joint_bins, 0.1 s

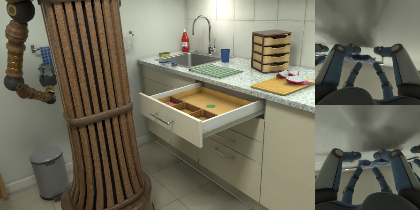R joints 9 6 -20 66 -2 62 -51, 738 -116 1016, 70 20 69, -59 70 40, 57, tips 0 -39 178, 38 0 178, 0 37 177, -37 0 178. L joints 39 30 -99 61 -127 -76 100, 743 67 1005, 69 -22 69, 61 69 -39, 59, tips 0 39 179, 40 0 179, 0 -40 179, -40 0 179. Torso joints 455. Base. Camera -1491 456 1413, 80 -49 -35, -54 -83 -8

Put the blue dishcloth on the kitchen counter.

128 127 128 133 127 125 129 72 128 127 128 128 128 128 128 128 128 128 128 128 131 129 126 133 128 131 127 79 128 128 128 128 128 128 128 128 128 128 128 128 128 128 128 128
